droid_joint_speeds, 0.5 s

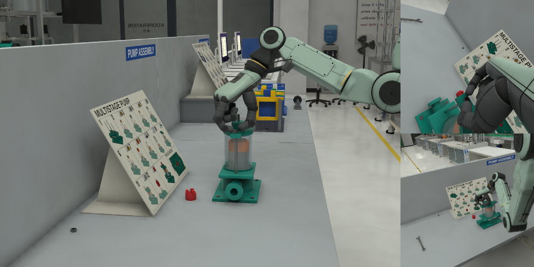R joints 24 11 104 29 -92 -47, 578 -102 183, 0 -1 -100, 86 50 -1, 6, tips 22 38 128, 25 73 131, 8 54 85, -13 50 75. Torso joints 828. Base. Camera 436 1216 448, 17 -96 -20, -98 -17 -1

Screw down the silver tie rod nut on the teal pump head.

[0.00, 0.00, 0.00, 0.00, 0.00, 0.00, 1.00, -0.008, 0.019, -0.002, 0.007, -0.020, -0.003, 0.000, 0.000, 0.000, 0.000, 0.000, 0.000, 0.000, 0.000, 0.000, 0.000]
